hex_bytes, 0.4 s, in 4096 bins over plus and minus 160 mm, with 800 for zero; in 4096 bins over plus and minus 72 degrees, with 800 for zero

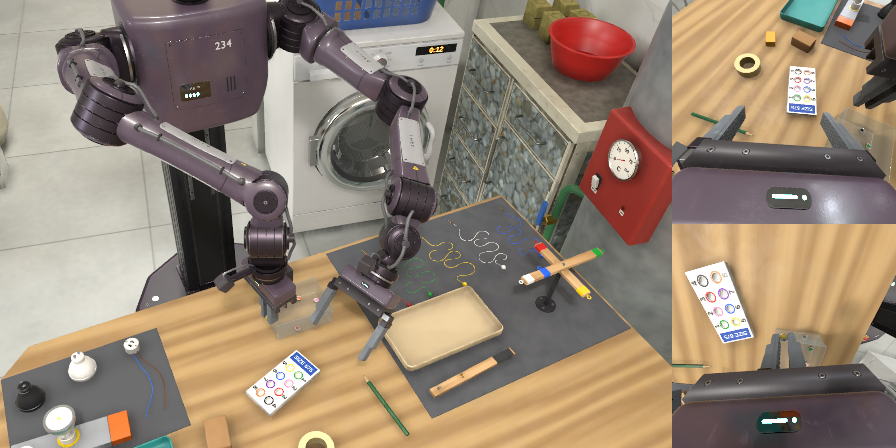R -78 974 752, 0 100 0, -63 0 78, 10. L 56 959 696, -49 67 -55, -74 2 67, 110. Camera 1850, 4 70 72, 100 -5 0

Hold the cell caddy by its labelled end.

B0E73B8117F87FA4B8EDF8418D09C471280B8AD000
